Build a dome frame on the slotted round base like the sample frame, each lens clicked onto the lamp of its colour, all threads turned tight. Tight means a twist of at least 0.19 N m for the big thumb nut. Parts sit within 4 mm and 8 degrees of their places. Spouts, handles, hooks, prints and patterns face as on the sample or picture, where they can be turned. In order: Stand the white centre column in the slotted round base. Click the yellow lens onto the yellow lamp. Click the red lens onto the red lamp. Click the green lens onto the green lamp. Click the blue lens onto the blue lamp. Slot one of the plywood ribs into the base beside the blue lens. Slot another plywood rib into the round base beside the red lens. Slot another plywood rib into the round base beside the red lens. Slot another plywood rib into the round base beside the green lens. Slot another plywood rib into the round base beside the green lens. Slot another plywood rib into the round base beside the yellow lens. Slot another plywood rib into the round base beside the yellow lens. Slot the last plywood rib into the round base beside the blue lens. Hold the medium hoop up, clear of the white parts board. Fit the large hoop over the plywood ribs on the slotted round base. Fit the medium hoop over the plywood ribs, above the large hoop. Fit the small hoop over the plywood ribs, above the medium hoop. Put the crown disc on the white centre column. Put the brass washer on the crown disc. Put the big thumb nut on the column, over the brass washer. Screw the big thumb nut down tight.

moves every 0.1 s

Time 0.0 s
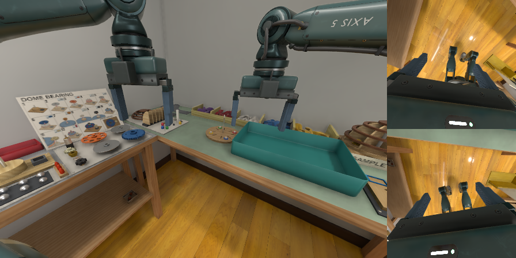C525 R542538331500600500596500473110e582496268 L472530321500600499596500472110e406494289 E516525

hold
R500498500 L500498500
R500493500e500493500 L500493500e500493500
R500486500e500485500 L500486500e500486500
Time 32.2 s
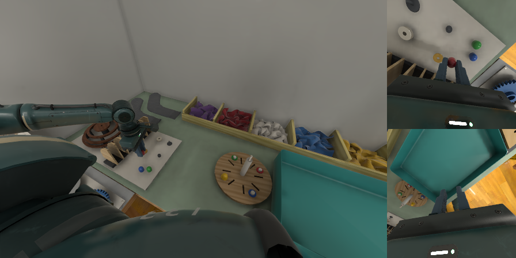C543 R616560264500600500555500417024e626521191 L446616335501600499484499401020e382541297 E526543

L546491511500504500500e525506540
L555496513500505500500e536504548
L560496513500506500500
L563497509500507500500
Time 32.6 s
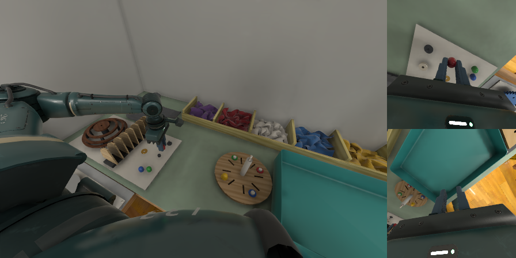C543 R616560264500600500555500417024e626521191 L470613340500600499476499403020e397543315 E526543

L564497506501507500500
L564497504501508499500
L565497501500508499500
L565497497500508499500e559502524
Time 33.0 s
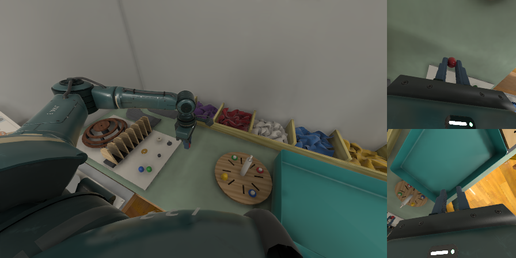C543 R616560264500600500555500417024e626521191 L498612341500600499465499406020e420546330 E526543

L564497494500509500500e561499519
L564496492500509500500
L563497488500508499500
L563497485500507499500
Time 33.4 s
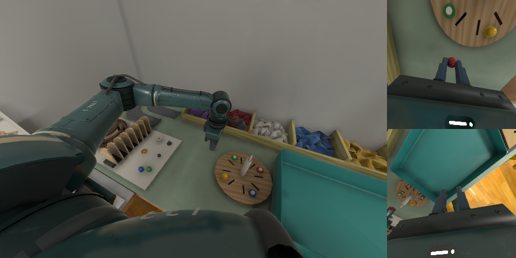C543 R616560264500600500555500417024e626521191 L525611336500600499454499411020e446546336 E526543

L562497482500507499500
L561497479500507499500e561500492
L559498477501506500500e560499487
L557499475e558500482
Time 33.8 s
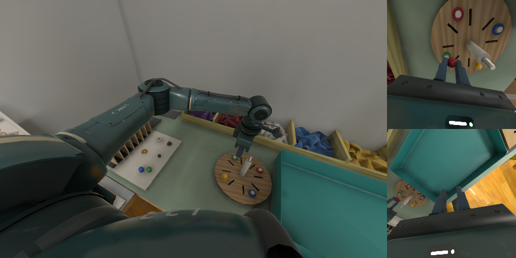C543 R616561264500600500555500417024e626521191 L551610327499600499446499416020e473547333 E526543

L554502474500502499500e553502479
L544508477500501499500
L532515482
L519520489
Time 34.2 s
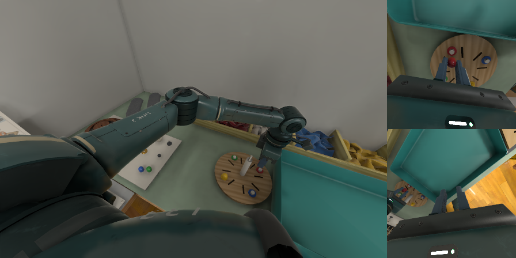C543 R616560264500600500555500417024e626521191 L568614317500600499445499416020e492549324 E526543

L510521495
L503514499
hold
hold
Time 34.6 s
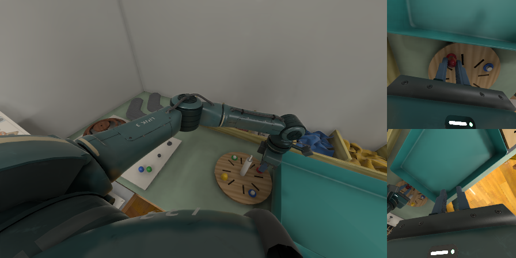C543 R616560264500600500555500417024e626521191 L569619317500600499445500416020e494552322 E526543

L500500500
hold
L500502500
L499503500
L499505500
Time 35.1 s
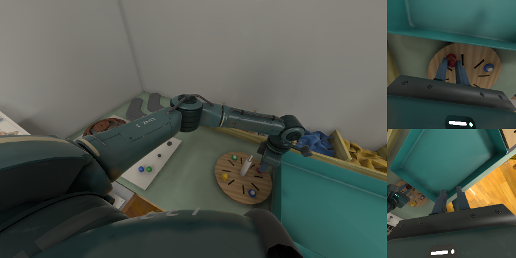C543 R616560264500600500555500417024e626521191 L569620317500600499445499416020e494553321 E526543

L500506501
L500507501
L500507500
L500507499
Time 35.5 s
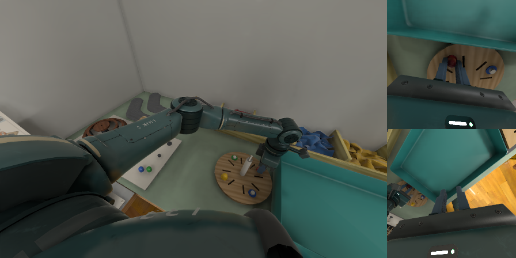C543 R616560264500600500555500417024e626521191 L569623317500600499445500416020e494554321 E526543

L500506499
L500507500
L500508500
hold
hold
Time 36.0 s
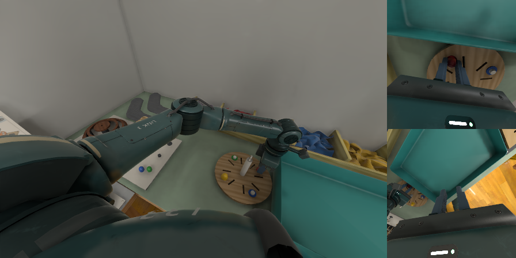C543 R616560264500600500555500417024e626521191 L569623317500600499445500416020e495555321 E526543

L500505500
L500502500
L500500500
L500499500
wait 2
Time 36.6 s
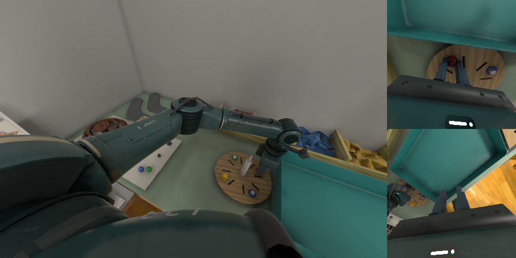C543 R616560264500600500555500417024e626521191 L569623317500600499445499416020e494555321 E526543

L500498500500500500512
hold
hold
hold
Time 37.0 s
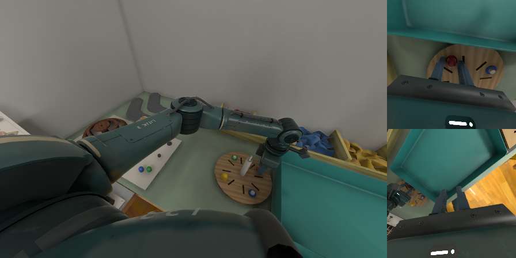C543 R616560264500600500555500417024e626521191 L569622317500600499445499416032e494554321 E526543

L500496500
L500488500
L500474500
L499458500e496475506
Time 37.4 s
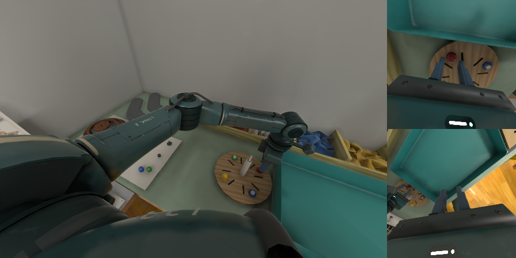C543 R616560264500600500555500417024e626521191 L569614317500600499445499416032e494552322 E526543

L497450500
L493450500
L487456500
L481464500
